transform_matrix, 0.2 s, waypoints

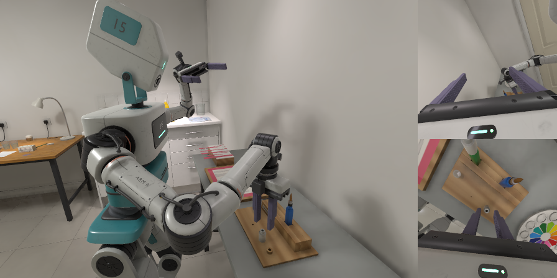R 496 -201 932, 2 1 -100, 66 -75 1, 38. L 344 116 1392, 59 -80 -7, -77 -54 -35, 128. Base. Camera 343 -720 1374, -2 95 -30, 100 1 -4
right matrix: 0.749 0.663 0.022 0.496 0.663 -0.749 0.012 -0.201 0.024 0.006 -1.000 0.932; gripper: 0.038
left matrix: -0.241 -0.767 0.595 0.344 -0.261 -0.539 -0.801 0.116 0.935 -0.348 -0.070 1.392; gripper: 0.128
base: 0.000 0.000 0.000

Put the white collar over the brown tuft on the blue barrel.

right matrix: 0.740 0.672 0.003 0.494 0.672 -0.740 0.004 -0.202 0.005 -0.001 -1.000 0.922
left matrix: -0.242 -0.767 0.594 0.344 -0.261 -0.539 -0.801 0.116 0.935 -0.348 -0.070 1.391
